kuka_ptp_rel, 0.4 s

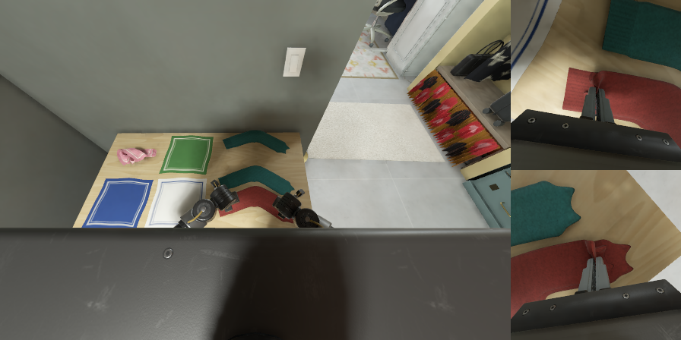R joints 1 18 -53 101 7 -86 81, 329 -141 804, 18 -11 -98, -55 -84 -1, 3. L joints 1 15 -44 98 -3 -83 71, 361 135 804, 20 7 -98, 36 -93 0, 4. Torso joints 935. Base. Head 0 62. Camera 115 0 1611, 47 0 -88, 0 -100 0

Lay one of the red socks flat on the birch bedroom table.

R: PTP_REL {A1 0.02, A2 0.09, A3 -0.39, A4 -0.11, A5 0.16, A6 0.17, A7 0.24}
R: GRIP(0.6)
L: PTP_REL {A1 0.26, A2 0.03, A3 -0.62, A4 -0.28, A5 0.26, A6 -0.35, A7 0.26}
L: GRIP(6.2)
